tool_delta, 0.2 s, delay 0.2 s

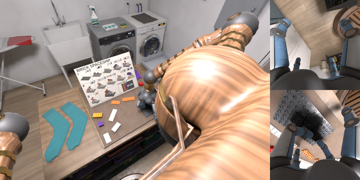R 88 763 522, 0 100 0, -88 0 -48, 25, tips 0 -22 163, 116 0 177, 0 23 163, -116 0 177. L -705 601 -107, 0 100 0, 65 0 76, 195, tips 0 110 179, 110 0 179, 0 -110 179, -110 0 179. Base. Head -50 48. Camera 1668, 0 75 66, 100 0 0

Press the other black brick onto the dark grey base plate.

R500499503500500500485t500514490i500500500m501479485r500500500 L500500500500500500500 B500500500
